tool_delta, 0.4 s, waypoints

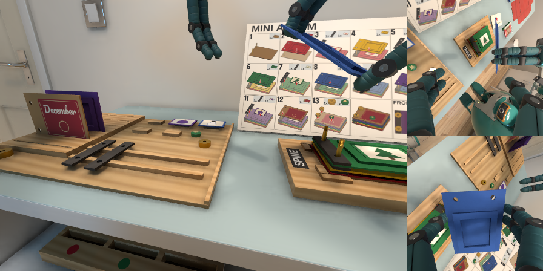R 155 -17 250, -40 82 40, -47 -56 68, 96, tips 0 -56 145, 12 56 147, -12 56 147. L 44 -62 327, 47 79 -40, 48 -61 -63, 109, tips 0 64 146, 12 -63 147, -12 -63 147. Base. Head 30 21. Camera 1020, 0 36 93, 100 0 0

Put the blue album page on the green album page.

R470466509523483539485t500508500i500494501m500496501 L427448502524482540501t500500500i500500500m500500500 B500500500 E500500
